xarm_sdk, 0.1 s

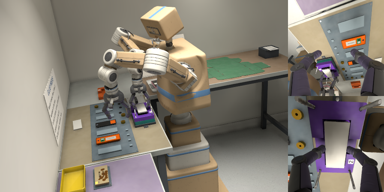R 233 5 71, 0 0 -100, -100 -1 0, 45, tips 0 -31 146, 0 31 146. L 372 296 182, -6 -24 -97, 97 -23 0, 68, tips 0 43 146, 0 -42 147. Base. Camera 384 1597 810, -10 -92 -39, -98 16 -12
right.set_servo_cartesian([232.7, 4.8, 70.5, 179.9, 0.2, -89.5])
right.set_gripper_position(306)
right.move_thumb(0.0, -31.4, 146.1)
right.move_index(0.0, 30.6, 146.3)
left.set_servo_cartesian([371.6, 295.7, 181.7, 179.9, 14.6, 76.6])
left.set_gripper_position(459)
left.move_thumb(0.0, 42.6, 146.2)
left.move_index(0.0, -42.0, 146.7)
base.move(0.0, 0.0, 0.0)

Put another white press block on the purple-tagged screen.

right.set_servo_cartesian([232.5, 5.0, 66.4, 179.9, 0.2, -89.5])
right.set_gripper_position(207)
right.move_thumb(0.0, -24.5, 144.9)
right.move_index(0.0, 21.2, 144.0)
left.set_servo_cartesian([371.7, 295.8, 181.6, 179.9, 14.5, 76.6])
left.set_gripper_position(460)
left.move_thumb(0.0, 43.4, 146.3)
left.move_index(0.0, -42.8, 146.8)
